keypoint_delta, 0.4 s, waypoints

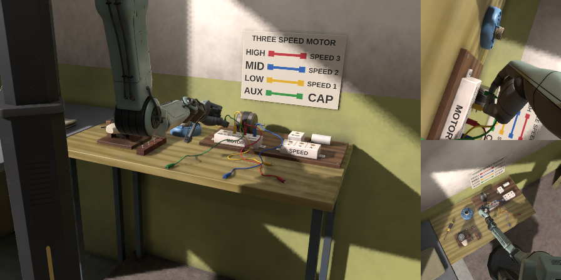R 69 446 1491, 86 37 35, -36 -4 93, 0, tips 23 41 128, 25 65 131, 8 54 78, -13 51 69. Base. Camera 1330, 1 33 94, 100 -2 0

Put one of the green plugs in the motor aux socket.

R500511501503492500503493500t501504499i501496498m500500500r500500500 B500500500
